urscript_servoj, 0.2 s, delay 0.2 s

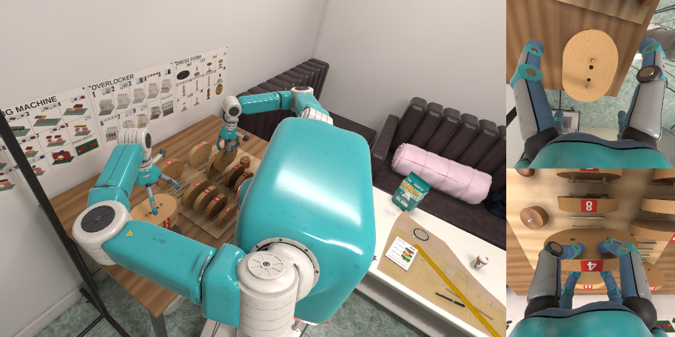R joints 17 80 -28 114 76 -81 5, 354 -444 182, 2 2 -100, 88 48 3, 27, tips 0 -20 122, 22 0 122, 0 20 123, -20 0 123. L joints 81 14 -67 70 -96 90 -71, 458 -31 252, -8 -6 -99, -78 -62 10, 126, tips 0 81 118, 79 0 119, 0 -80 119, -80 0 119. Torso joints 528. Base. Camera 58 477 917, 13 -75 -65, -95 -28 13
servoj([0.2898, 1.3882, -0.4888, 1.9950, 1.3312, -1.4191, 0.0919]) # right
rq_move(201) # right
set_thumb([0.000, -0.020, 0.122]) # right
set_index([0.022, 0.000, 0.122]) # right
set_middle([0.000, 0.020, 0.123]) # right
set_ring([-0.020, 0.000, 0.123]) # right
servoj([1.4103, 0.2388, -1.1695, 1.2275, -1.6801, 1.5749, -1.2371]) # left
rq_move(0) # left
set_thumb([0.000, 0.081, 0.118]) # left
set_index([0.079, 0.000, 0.119]) # left
set_middle([0.000, -0.080, 0.119]) # left
set_ring([-0.080, 0.000, 0.119]) # left
set_torso([0.528])
set_base([0.000, 0.000, 0.0000])

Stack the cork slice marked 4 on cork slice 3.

servoj([0.2539, 1.4816, -0.3611, 2.1525, 1.4061, -1.3170, -0.0062]) # right
rq_move(230) # right
set_thumb([0.000, 0.011, 0.099]) # right
set_index([-0.021, 0.000, 0.084]) # right
set_middle([0.000, -0.022, 0.085]) # right
set_ring([0.023, 0.000, 0.084]) # right
servoj([1.4036, 0.2227, -1.1019, 1.1508, -1.5935, 1.5899, -1.0299]) # left
set_thumb([0.000, 0.082, 0.118]) # left
set_index([0.082, 0.000, 0.118]) # left
set_middle([0.000, -0.082, 0.118]) # left
set_ring([-0.081, 0.000, 0.118]) # left
set_base([0.000, 0.000, 0.0002])
